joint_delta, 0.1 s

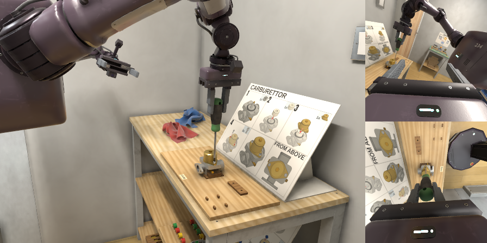R joints 122 38 -118 94 -73 27 68, 529 -179 235, 3 13 -99, -97 23 0, 32. L joints 13 68 -3 111 -63 63 -118, 390 178 327, -14 -99 -7, -94 11 33, 110. Torso joints 738. Base. Camera -20 -769 427, 56 78 -28, 81 -58 1

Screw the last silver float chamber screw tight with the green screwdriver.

R503507504527504466785468 L501500499500500500500500 B500500500
